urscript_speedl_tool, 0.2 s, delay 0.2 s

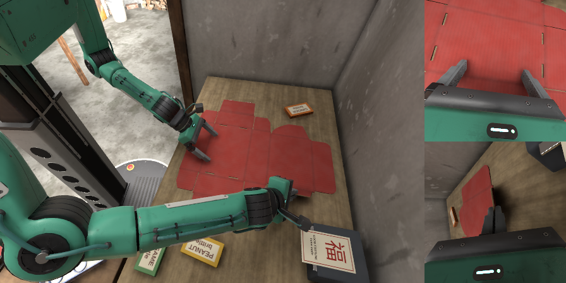R 220 592 274, 67 60 43, -17 69 -70, 2. L -26 615 477, 66 73 -16, -24 0 -97, 109. Base. Camera 633, -3 78 63, 100 3 0

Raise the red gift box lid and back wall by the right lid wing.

speedl(in_tool([-0.005, -0.115, -0.153, 0.60, -0.11, -0.79]), a=5) # right
rq_move(255) # right
speedl(in_tool([0.000, 0.000, 0.000, 0.00, 0.00, 0.00]), a=5) # left
rq_move(0) # left
set_base([0.000, 0.000, 0.00])
